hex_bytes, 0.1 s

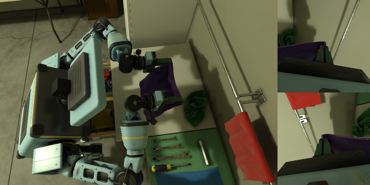R 171 759 343, 97 17 16, -17 99 -3, 3. L 136 760 546, 97 17 16, 17 -99 3, 3. Base. Camera 1212, -1 90 45, 100 1 0

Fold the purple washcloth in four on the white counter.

80681579C75E8017FFF5C7F97E079F8BD808800F3B800800800
